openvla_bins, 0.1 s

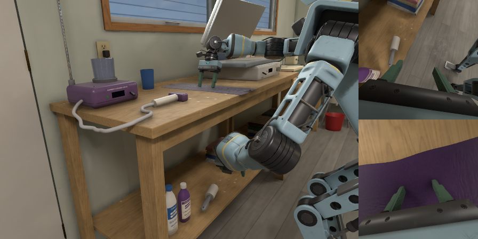R 138 -175 1232, -18 98 1, -78 -15 61, 70. L 238 230 1068, 32 57 76, 89 11 -45, 78. Camera 1064, -4 -96 -28

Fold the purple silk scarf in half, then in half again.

125 127 131 128 128 128 161 128 128 128 128 128 128 181
